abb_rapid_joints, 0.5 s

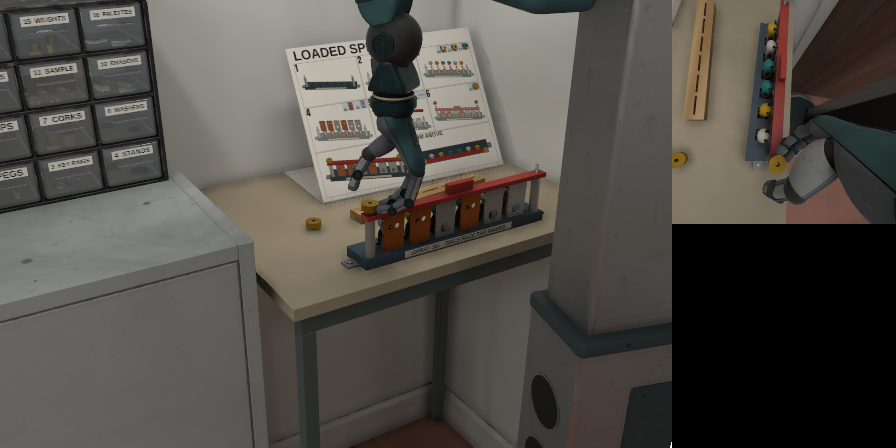R joints -49 69 124 -14 161, 274 237 122, 23 56 -80, -30 -74 -60, 38, tips 15 20 125, 24 72 125, 7 73 125. Torso joints 942. Base. Camera -722 516 551, 89 -20 -42, -23 -97 -2
MoveAbsJ [-48.5,69.3,124.4,-13.7,160.9], vmax, fine, tool0;
g_MoveTo 38.0;
Set_thumb [14.9,19.5,124.6];
Set_index [23.7,72.2,125.3];
Set_middle [6.6,72.8,125.4];
Set_torso [941.8];
Set_base [0.0,0.0,0.0];

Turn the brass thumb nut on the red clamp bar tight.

MoveAbsJ [-49.1,69.4,125.3,-14.8,167.9], vmax, fine, tool0;
g_MoveTo 38.6;
Set_thumb [15.0,18.9,124.7];
Set_index [23.5,73.2,125.2];
Set_middle [6.5,73.6,125.6];
